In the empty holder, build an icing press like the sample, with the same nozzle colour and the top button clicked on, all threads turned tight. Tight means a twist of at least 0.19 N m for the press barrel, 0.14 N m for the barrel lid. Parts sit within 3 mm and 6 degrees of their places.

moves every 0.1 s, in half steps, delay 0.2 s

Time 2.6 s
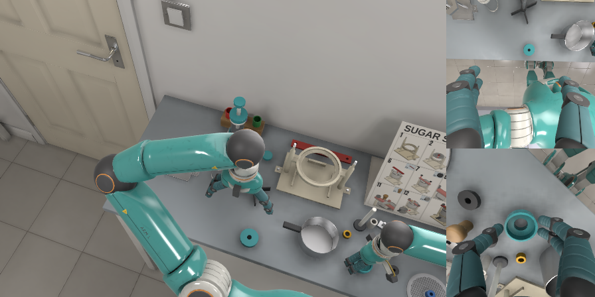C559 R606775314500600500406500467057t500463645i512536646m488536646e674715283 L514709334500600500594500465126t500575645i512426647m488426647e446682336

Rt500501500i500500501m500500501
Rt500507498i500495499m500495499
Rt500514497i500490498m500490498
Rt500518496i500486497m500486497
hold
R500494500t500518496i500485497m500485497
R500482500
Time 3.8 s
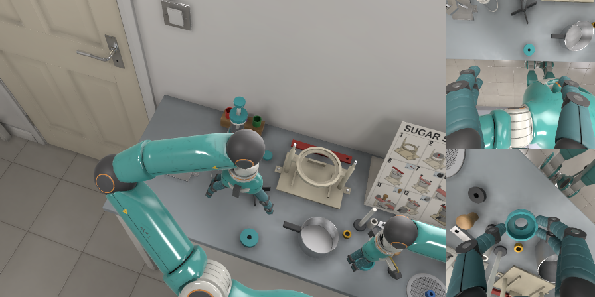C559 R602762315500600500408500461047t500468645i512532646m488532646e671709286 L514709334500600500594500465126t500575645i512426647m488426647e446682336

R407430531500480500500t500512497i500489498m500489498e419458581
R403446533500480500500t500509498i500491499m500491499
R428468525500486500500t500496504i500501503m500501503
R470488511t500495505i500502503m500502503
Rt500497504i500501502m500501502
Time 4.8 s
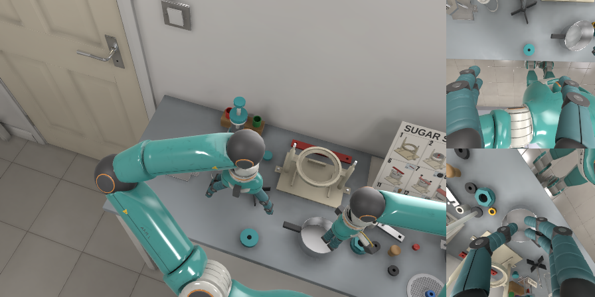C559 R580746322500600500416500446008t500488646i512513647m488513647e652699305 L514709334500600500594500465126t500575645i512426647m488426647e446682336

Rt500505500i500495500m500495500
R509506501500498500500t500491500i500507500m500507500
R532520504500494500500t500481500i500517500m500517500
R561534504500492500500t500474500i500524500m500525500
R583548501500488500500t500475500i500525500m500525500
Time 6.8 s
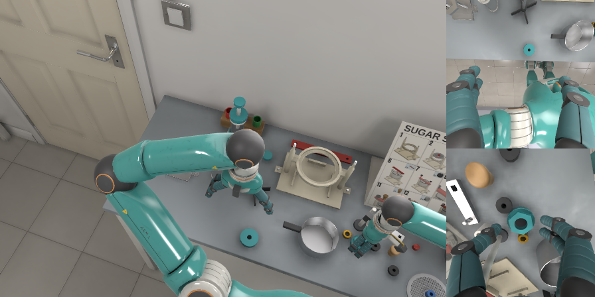C559 R607772328500600500426500433064t500459646i512540647m488540647e671717289 L514709334500600500594500465126t500575645i512426647m488426647e446682336

R498522501t500501500i500499500m500499500
Rt500508499i500493500m500493500
Rt500499500i500499500m500499500
Rt500499500
Ri500502500m500502500
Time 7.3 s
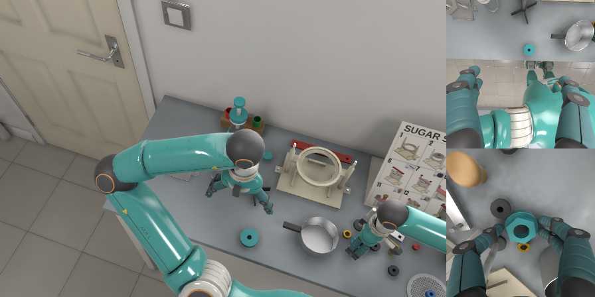C559 R607777329500600500426500433056t500463645i512536646m488536646e671720289 L514709334500600500594500465126t500575645i512426647m488426647e446682336

Rt500505500i500495500m500495500 Lt500493500i500507500m500507500
Rt500505500i500495500m500495500 Lt500488500i500512500m500512500
Rt500505500m500495500 Lt500489500i500511500m500511500
Rt500502500i500499500m500499500 Lt500491500i500511500m500511500
Rt500511498i500493499m500493499 Lt500493500i500511500m500511500
Rt500519495i500486497m500486497 Lt500494500i500511500m500511500
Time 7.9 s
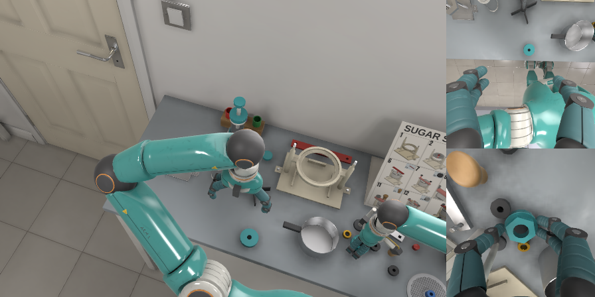C559 R607777329500600500426500433051t500465646i512533646m488533647e671720289 L514709334500600500594500465106t500562646i512440647m488440647e446682336

Rt500522494i500483496m500483496 Lt500494500i500511500m500511500
Ri500483496m500483496 Lt500494500i500511500m500511500
Rt500522494i500482496m500482496 Lt500493500i500510500m500510500
Lt500492500i500504500m500504500
Lt500491500i500503500m500503500
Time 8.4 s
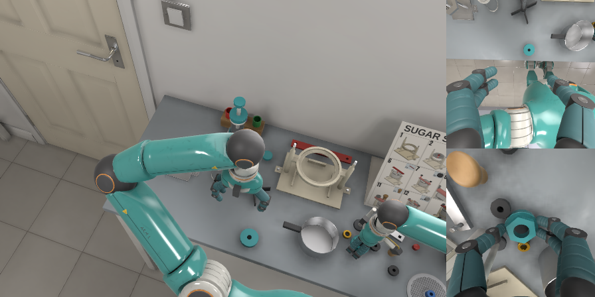C559 R607777329500600500426500433048t500468645i512532646m488532646e671720289 L514709334500600500594500465081t500553646i512455647m488455647e446682336

Lt500498500i500501500m500501500
Lt500497499i500507499m500507499
Li500501500m500501500
Lt500496500
Lt500497500i500498500m500498500
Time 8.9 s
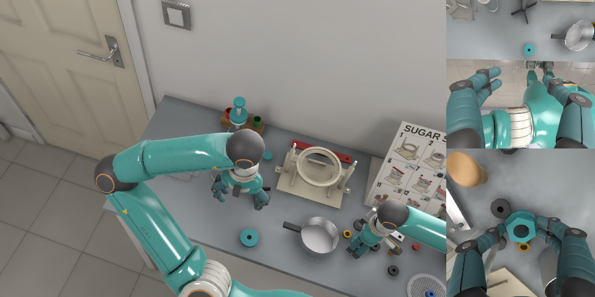C559 R607777329500600500426500433047t500468645i512532646m488532646e671720289 L514709334500600500594500465067t500545646i512461646m488461646e446682336

R500496500 L503502503495498498500
R500484500 L515508509483490492500e502518514
R498466501501502506500 L524514516472484486500
R494450501501506523500 L531518521463480479500
R484434498503508542500 L536520524458476474500
R468422496505510557500e534488433 L540524526456472469500
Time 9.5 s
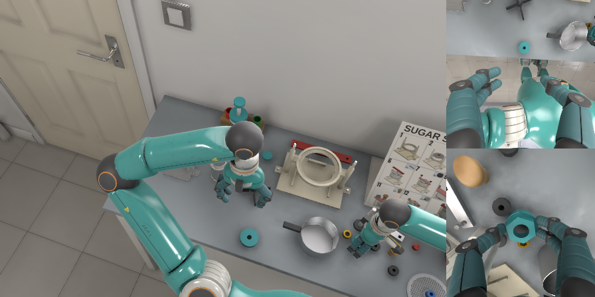C559 R607773329498600500426498433047t500468645i512532646m488532646e672718289 L517711335506599488595491471065t500542645i512460647m488460647e446685338

R451416497507512567500e528490434 L542528527454470463500
R438414503509514572500e526506439 L545530529451470458500e482524495
R428418509513516575500e520522450 L547532528452468453500e466542486
R421426519515516576500e515534465 L549532527456466449500e462546482
R415438530515514576500e510550487 L546534526460468448500
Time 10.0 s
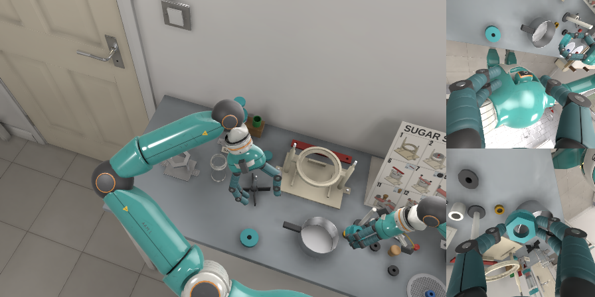C559 R594750329443582510431459440047t500468645i512532646m488532646e680718271 L530718342545576453588454511065t500542645i512460647m488460647e438696338

R418448542518514573500e499560509 L545528524464470448500
R427458547518514566500 L543528523467470449500
R438466548518512557500 L541526519473472453500
R447474544517510549500 L536526517479476457500
R457478536514508542500 L530522515483480461500
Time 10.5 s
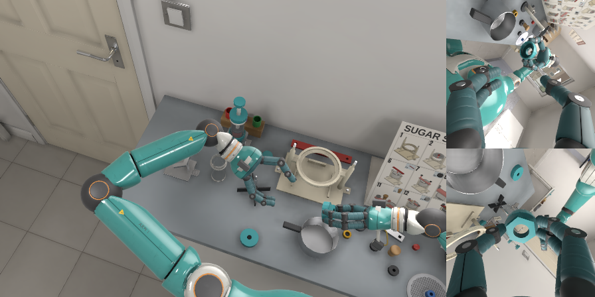C559 R572734339409529529459432439047t500468645i512532646m488532646e679734274 L543725348584527453551432553065t500542645i512460647m488460647e432704334

R468484527511506530500 L524516511487484471500
R484492513506504515500 L513506505496490485500
hold
L500498500
L500500500
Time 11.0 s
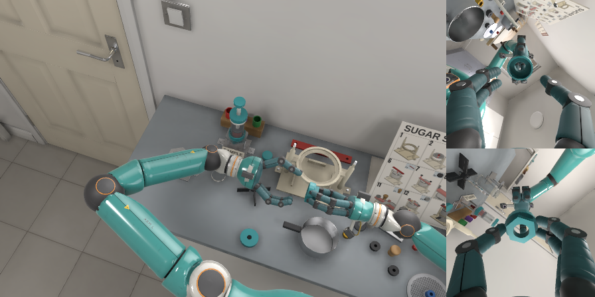C559 R564728347406500535475429434047t500468645i512532646m488532646e674747280 L549728352594500465525429566065t500542645i512460647m488460647e432707336

hold
hold
L511500495
L524502490
L534502488
L536502487t500497500i500503500m500503500
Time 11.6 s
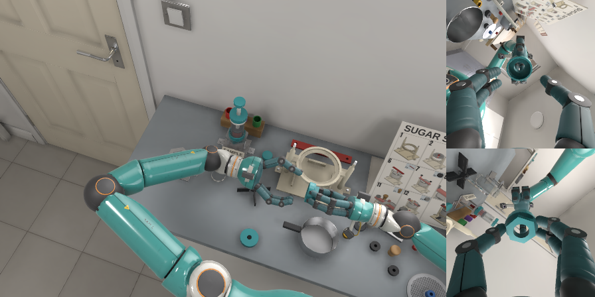C559 R564729346406500535475429434047t500468645i512532646m488532646e675746280 L550728351594500465525429566065t500542645i512460647m488460647e433707337

L530500489t500496500
L525500492t500498500i500502500m500502500
L515500494t500494500i500505500m500505500
Lt500499500i500501500m500501500
hold
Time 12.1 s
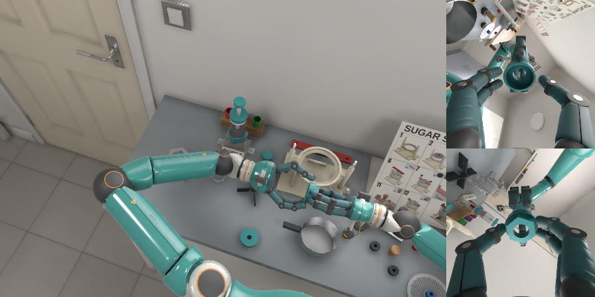C559 R564729346406500535475429434047t500468645i512532646m488532646e675746280 L559729348594500465525429566060t500539645i512462647m488462647e437708342

hold
Lt500495500i500505500m500505500
Lt500495500i500505500m500505500
Lt500495500i500505500m500505500
Lt500500499i500499500m500505500
Lt500494499i500504499m500504499
Lt500486497i500511498m500509498
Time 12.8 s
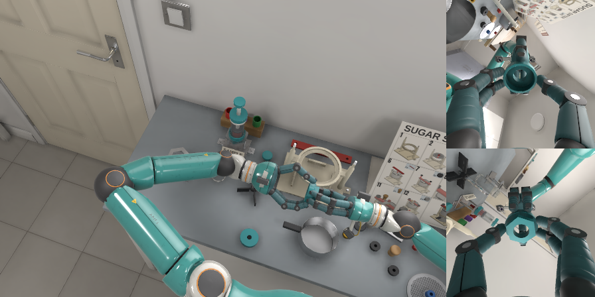C559 R564729346406500535475429434047t500468645i512532646m488532646e675746280 L559729348594500465525429566050t500534645i512466646m488468647e437708342

Lt500479495i500516497m500514497
Li500516497m500515497
Lt500480494i500517496m500516496
hold
hold
Rt500513497i500489498m500489498
Rt500502500i500498500m500498500
Rt500499500i500501500m500501500
Rt500498500i500503500m500503500
Rt500497500i500503500m500504500
Rt500495500i500505500m500505500
Rt500495500
Rt500497500m500503500
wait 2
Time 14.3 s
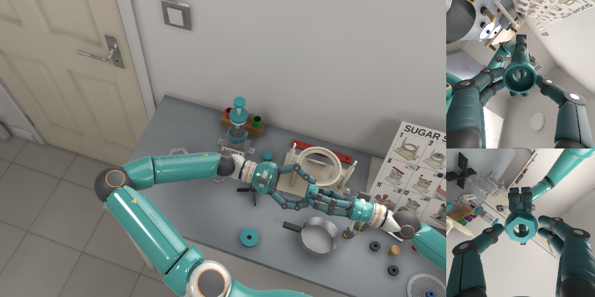C559 R564729346406500535475429434061t500460645i512539646m488538647e675746280 L559729348594500465525429566047t500532645i512467646m488468646e437708342

R504500498
R513500494 L498500501
R526500489e510508474 L494500502
R543500484e515512459 L489500505
R555500476496502491500e525490446 L485500504503500512500
R563500464486508467500e538420436 L485504504513502536500
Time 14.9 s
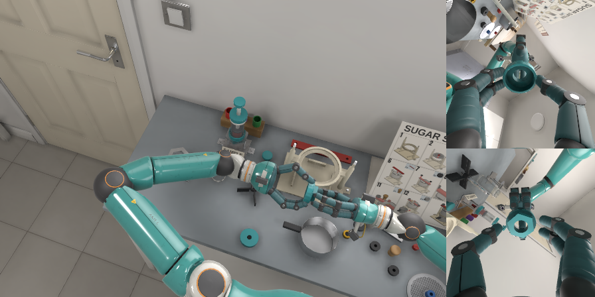C559 R569729344407500536475429434061t500460645i512539646m488539647e677748274 L558729348594500465525429566047t500532645i512467646m488468646e437708341

R565498453476512445500e539358429 L485506504522504556500
R569498448472514436500e523352431 L485508504526504565500
R570500450470514435500e505378446 L483510507525504568500e527454508
R571502452467514438500e495408469 L486512508527504567500e540452518
R569502453466514441500 L488510507528504566500e551446522
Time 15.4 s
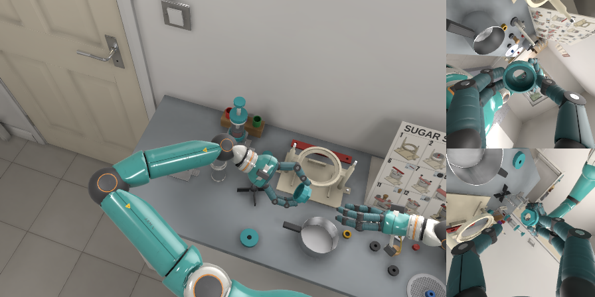C559 R587730332422549539437439452061t500460645i512539646m488539647e683719257 L553731349580548466559438551047t500532645i512467646m488468646e438699339

R566502456467514443500 L490510507527502562500
R561502459465512445500 L490510507527502558500
R555504461465512450500 L491510504526504554500e567456524
R552504464467510453500 L493508503525504552500e572464526
R547504469468510457500e481470543 L494508501522502547500e569474525
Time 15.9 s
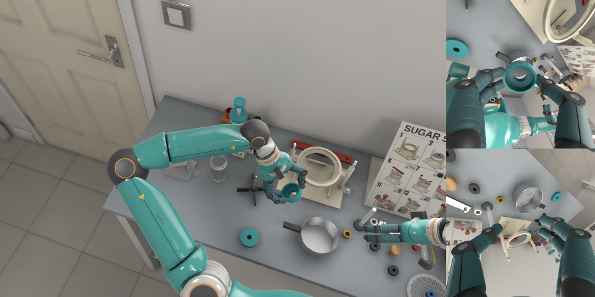C559 R604731322459587527410465476061t500460645i512539646m488539647e681708258 L549735351544587480586465537047t500532645i512467646m488468646e450688344

R544506470470510461500e482472538 L494508501521502543500e565476520
R538504473473508464500e485480535 L494508501518502538500e564478516
R532504478477506471500 L496508502516504532500e555488516
R519504488487504484500 L498506501510502518500e531498511
hold
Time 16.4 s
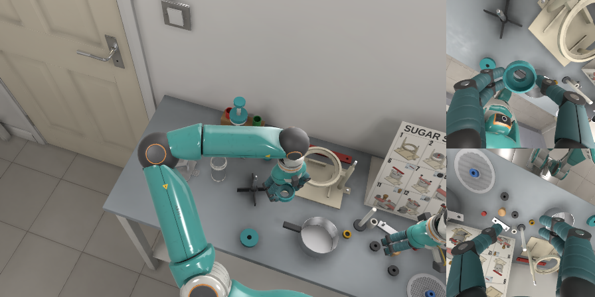C559 R618733312498600502400498490061t500460645i512539646m488539647e676700270 L547738352503600499595498530047t500532645i512467646m488468646e470680350

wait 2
R500500500
hold
B500502500
B501505500
B501509500
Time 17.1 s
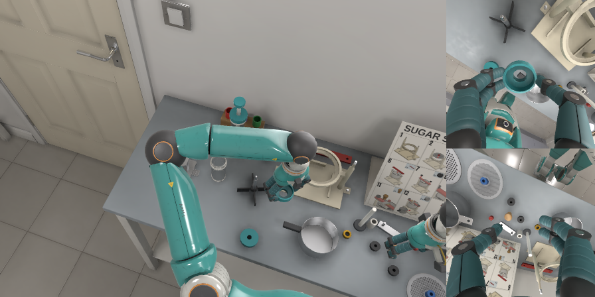C559 R619733312500600500400500491061t500460645i512539646m488539647e676700270 L546738353500600500595500530047t500532645i512467646m488468646e471680351

B502513501
B503517501
B503520501
B503524501
B504526501
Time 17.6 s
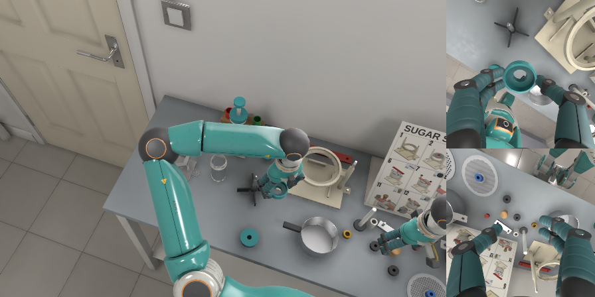C559 R613733315500600500400500491061t500460645i512539646m488539647e669700274 L541738356500600500595500530047t500532645i512467646m488468646e464680354

B504529501
B504531501
B505533501
B505535502
B505537502
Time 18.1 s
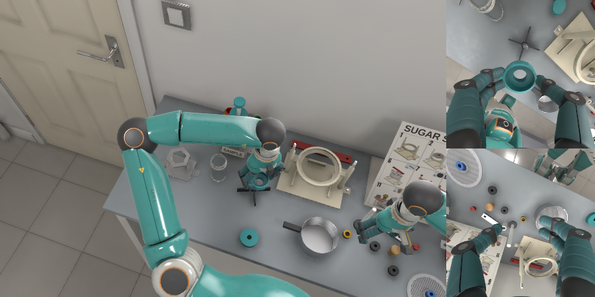C559 R601733322500600500400500491061t500460645i512539646m488539647e658700281 L528738362500600500595500531047t500532645i512467646m488468646e453680360

B505538502
B506539501
B506539501
B506539502
B505538502
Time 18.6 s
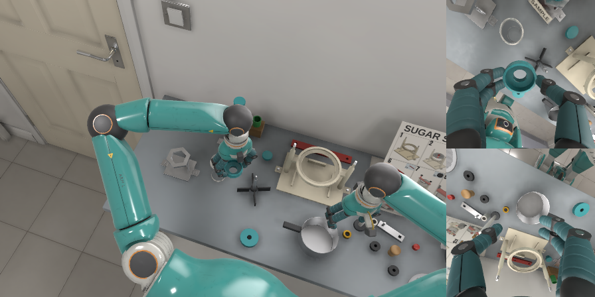C559 R581733333500600500401500490061t500460645i512539646m488539647e637700293 L508738373500600500595499531047t500532645i512467646m488468646e431680371

B505538502
B505537501
B505536501
B505534501
B505532502
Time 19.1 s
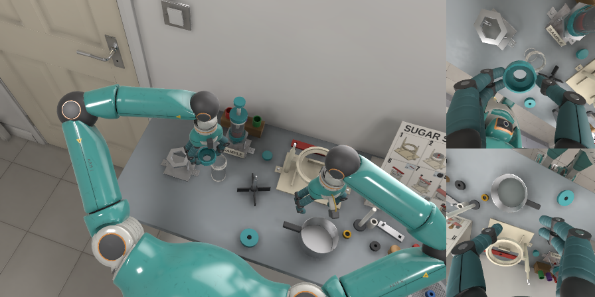C559 R562733343500600500401500489061t500460645i512539646m488539647e618700304 L489738383501600500595499532047t500532645i512467646m488468646e412680380

B504530502
B504527501
B504525501
B503522501
B502518501
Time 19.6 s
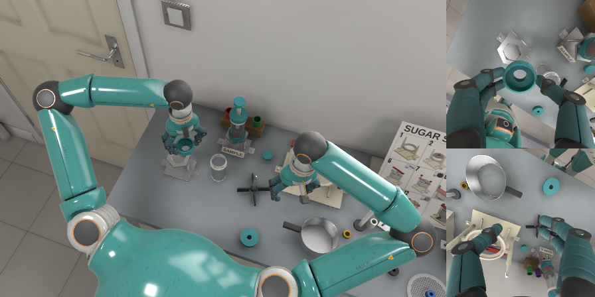C559 R548733351500600500401500489061t500460645i512539646m488539647e606700310 L475738390501600500595499532047t500532645i512467646m488468646e400680386

B502514500
B502511500
B501508500
hold
hold
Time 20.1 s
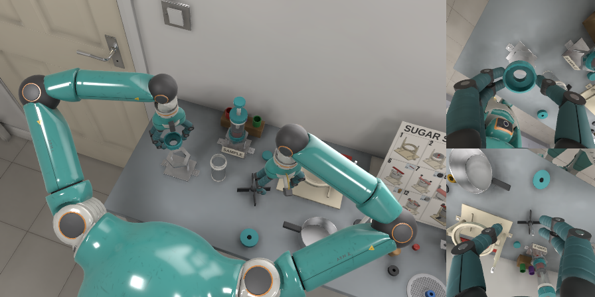C559 R540733355500600500401500489061t500460645i512539646m488539647e597700315 L466738394501600500595499533047t500532645i512467646m488468646e391680391

hold
hold
L498500501
hold
hold
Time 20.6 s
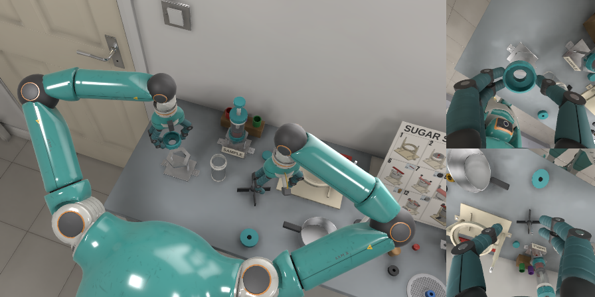C559 R539733355500600500401500489061t500460645i512539646m488539647e597700315 L466738394500600500595499533047t500532645i512467646m488468646e391680391

hold
L506518499500462500500
L510536498500422500500
L513544499500408500500e513494501
L512544502502406499500e515492500
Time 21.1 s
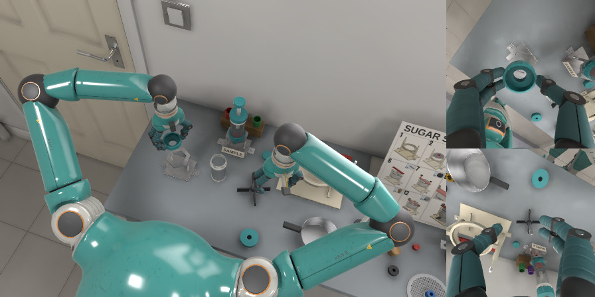C559 R539733355500600500401500489061t500460645i512539646m488539647e597700315 L466742394500600500582500557047t500532645i512467646m488468646e392680391

L508542503502406499500e513494501
L506540504499412498500e513496501
L504526505499446498500
L503508501500480500500
L500500500
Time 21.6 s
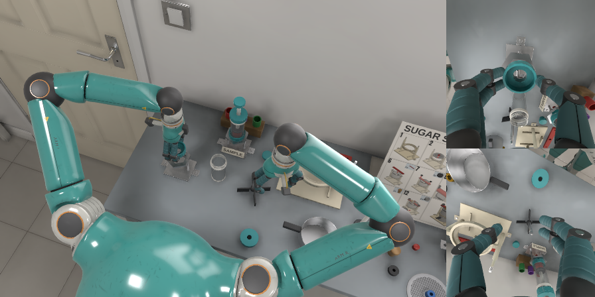C559 R539733355500600500401500489061t500460645i512539646m488539647e597700315 L469752395500600500521500598047t500532645i512467646m488468646e395679391

hold
L500502500
L499508498
L499516494
L499518494
L500516496
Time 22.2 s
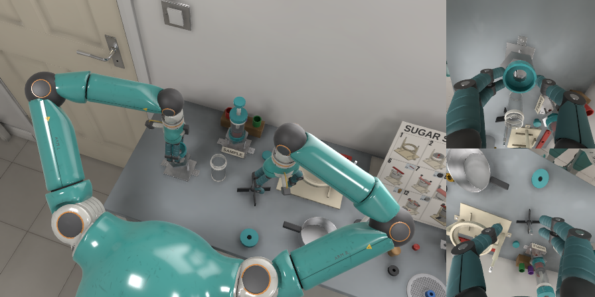C559 R539733355500600500401500489061t500460645i512539646m488539647e597700315 L469753394500600500519500598047t500532645i512467646m488468646e396679392

L499510498500502500500
hold
hold
hold
hold
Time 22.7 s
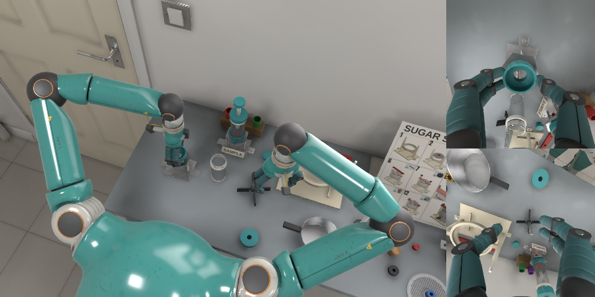C559 R539733355500600500401500489061t500460645i512539646m488539647e597700315 L468756393500600500520500598047t500532645i512467646m488468646e396680392

L500500500500498500500
L502504499
L502508499
L500510500
L500510500
L500510500
L499510498
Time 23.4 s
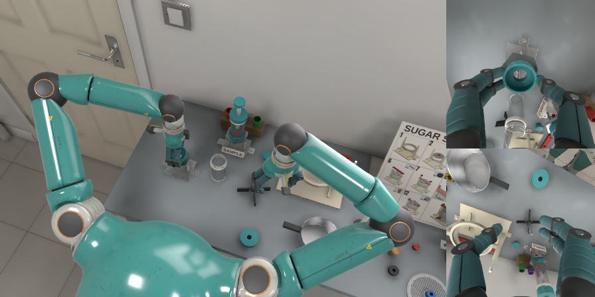C559 R539733355500600500401500489061t500460645i512539646m488539647e597700315 L469757393500600500519500598047t500532645i512467646m488468646e396681393

L499508498
L500504500
hold
hold
Lt500490498i500508499m500508499
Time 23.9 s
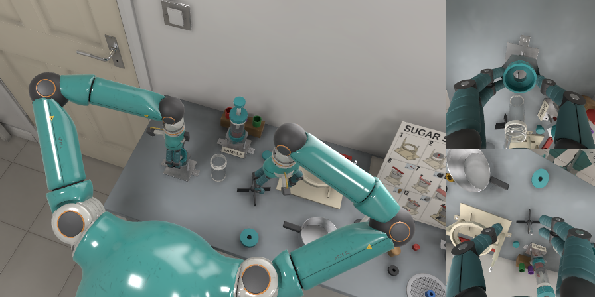C559 R539733355500600500401500489061t500460645i512539646m488539647e597700315 L469759393500600500519500598047t500532645i512467646m488468646e396681393

Lt500501500i500501500m500501500
Lt500501500i500499500m500499500
Lt500502500i500497500m500497500
Lt500503500i500496500m500496500
L500500500t500503500i500496500m500496500
Lm500496500
Lm500498500
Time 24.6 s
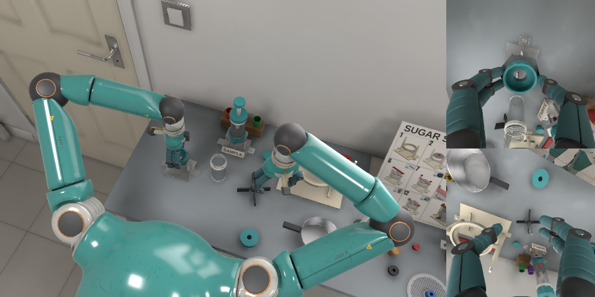C559 R539733355500600500401500489061t500460645i512539646m488539647e597700315 L469759393500600500519500598056t500537645i512463646m488464646e396681393

hold
L500498500
L500488500
L500468500t500501500i500501500
L508454509499488498500
L523452529497468497500t500501500i500500501
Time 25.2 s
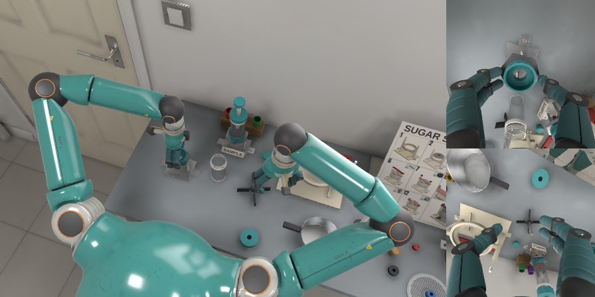C559 R539733355500600500401500489061t500460645i512539646m488539647e597700315 L469756393500600500519500598058t500538645i512462646m488463646e396681392

L541464559497450497500t500491500i500508500m500508500e536488502
L555482587496434495500t500498500i500502500m500501500e554496509
L561500607495426493500t500492499i500507499m500506499e564508516
L561510615497422493500t500495500i500505500m500505500
L562512615499422492500
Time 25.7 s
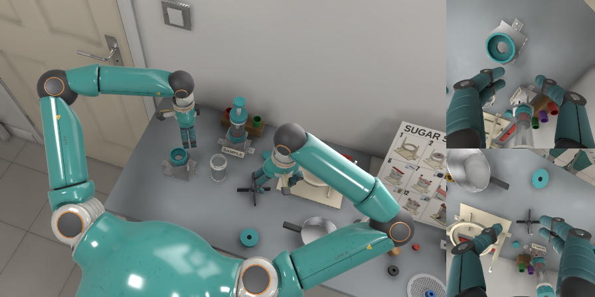C559 R539733355500600500401500489061t500460645i512539646m488539647e597700315 L480749411504600497471504596050t500533645i512466646m488466646e406679394

L565514611499422492500t500497500i500504500m500504500
L570514592501428491500t500497500m500502500
L578510564503434492500t500489497i500508498m500508498
L575510533503444492500t500498500i500502500m500502500
L564514507502456495500t500502501m500500501
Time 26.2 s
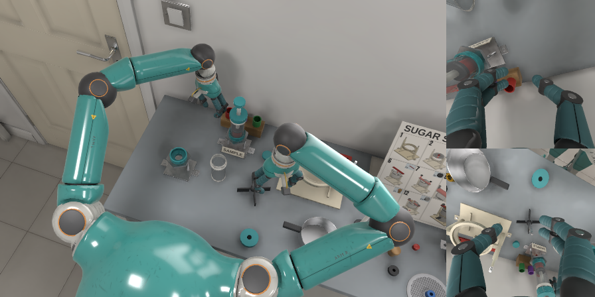C559 R539733355500600500401500489061t500460645i512539646m488539647e597700315 L496752436510599500421508560038t500527645i512472646m488472646e424686398

L542514497503472497500
L520508496501486497500t500503501
hold
hold
L501518508
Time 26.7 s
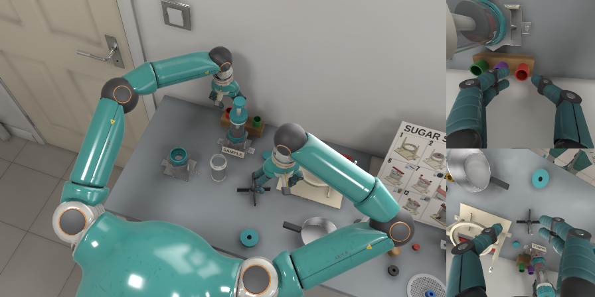C559 R539733355500600500401500489061t500460645i512539646m488539647e597700315 L508755438513599504407511535036t500527646i512474646m488473647e437689396

L505536517m500501500
L504544514
L501536506
L500522500
hold
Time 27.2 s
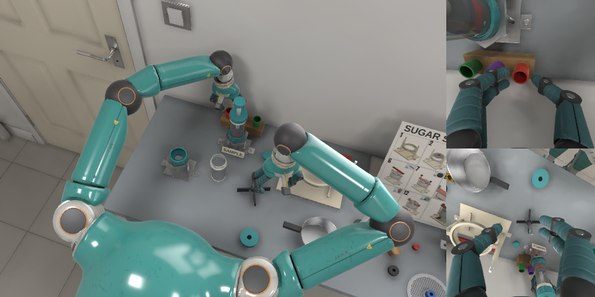C559 R539733355500600500401500489061t500460645i512539646m488539647e597700315 L509762440513599504407511535036t500527646i512474646m488474647e438693398

hold
hold
Lt500495500i500505500m500505500
hold
Lt500495500m500505500
Lt500495500i500505500m500505500
